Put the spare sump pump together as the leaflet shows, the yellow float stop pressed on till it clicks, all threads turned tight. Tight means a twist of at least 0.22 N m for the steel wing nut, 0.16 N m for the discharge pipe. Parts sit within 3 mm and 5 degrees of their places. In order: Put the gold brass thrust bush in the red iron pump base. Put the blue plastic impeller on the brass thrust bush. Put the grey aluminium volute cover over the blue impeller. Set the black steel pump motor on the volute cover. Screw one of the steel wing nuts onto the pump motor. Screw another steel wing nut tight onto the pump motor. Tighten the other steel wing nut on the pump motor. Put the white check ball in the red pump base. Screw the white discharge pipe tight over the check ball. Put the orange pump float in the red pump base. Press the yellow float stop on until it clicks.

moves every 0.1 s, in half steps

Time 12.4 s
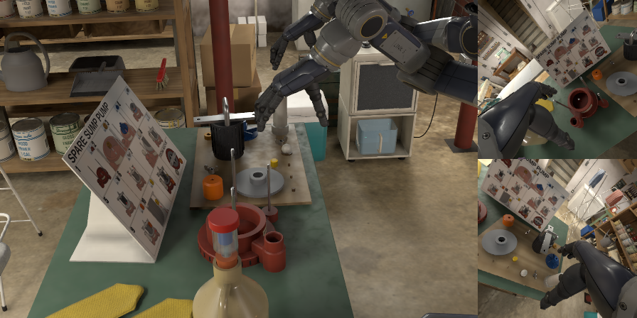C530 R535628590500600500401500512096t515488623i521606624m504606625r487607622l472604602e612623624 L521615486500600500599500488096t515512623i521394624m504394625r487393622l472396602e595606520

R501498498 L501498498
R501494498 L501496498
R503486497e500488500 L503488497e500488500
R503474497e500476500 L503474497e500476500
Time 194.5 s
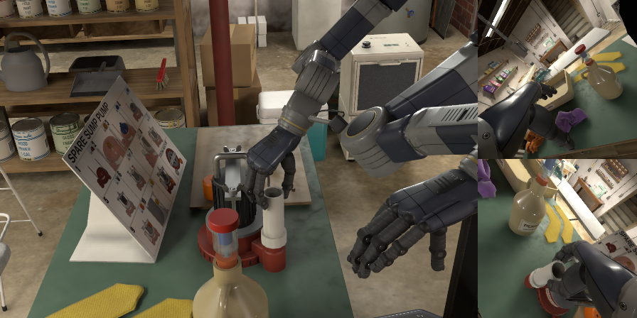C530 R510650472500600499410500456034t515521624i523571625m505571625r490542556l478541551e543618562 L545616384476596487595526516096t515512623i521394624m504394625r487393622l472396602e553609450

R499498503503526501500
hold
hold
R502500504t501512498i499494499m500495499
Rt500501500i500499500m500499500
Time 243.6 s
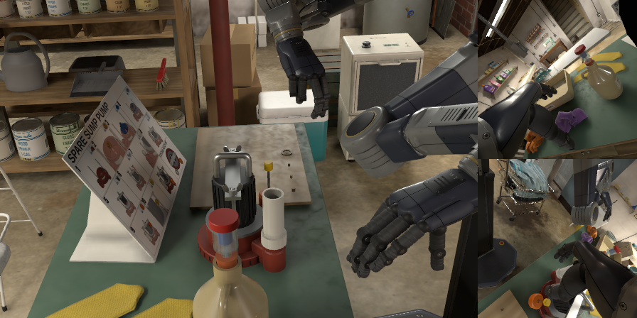C530 R532620512501600501539500408060t515510625i524584626m506584626r490540566l478540560e543596601 L545616385476596487595526516096t515512623i521394624m504394625r487393622l472396602e553609450

done
